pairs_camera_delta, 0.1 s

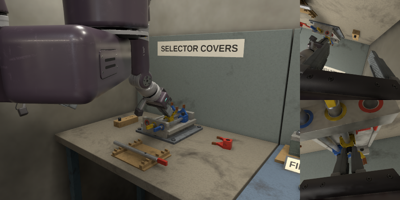R 72 50 934, 47 56 68, -75 -16 65, 12. L -301 13 844, 71 41 57, -60 -5 79, 94. Camera 345, -1 -97 -22

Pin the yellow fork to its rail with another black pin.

R: position x=+0 y=+0 z=+0 rotation rx=+0.0 ry=+0.0 rz=+0.1 grip=+14 | L: position x=+0 y=+0 z=+0
